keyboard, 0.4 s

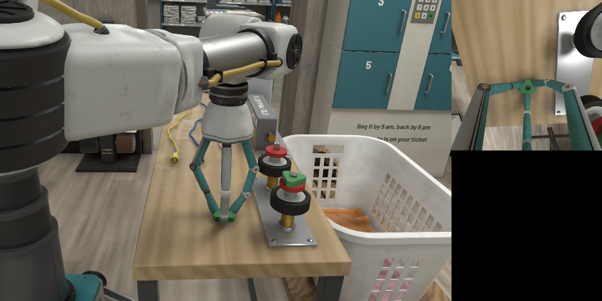R 11 365 556, 0 100 0, 87 0 -49, 23, tips 0 -15 199, 17 10 199, -15 10 199. Camera 379, 2 41 91, 100 -4 0

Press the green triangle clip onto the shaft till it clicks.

> d3 r56 w3 q9 x14 middle 0 -1 1
